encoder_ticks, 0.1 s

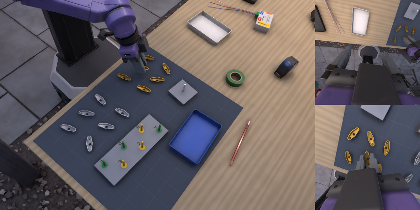R joints 124 35 50 93 -49 -63 28, 591 -151 42, 26 18 -95, 57 -82 0, 17. L joints 146 -4 17 49 35 -120 57, 573 128 290, 0 0 -100, 0 -100 0, 94. Torso joints 613. Camera 952 -532 704, -29 41 -87, 73 68 7
3460,2445,2618,3111,1492,1331,2370,17,3704,1997,2243,2603,2443,685,2693,94,613

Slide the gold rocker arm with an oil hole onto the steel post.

3466,2362,2634,2978,1573,1259,2436,0,3702,1998,2243,2600,2442,685,2693,94,613
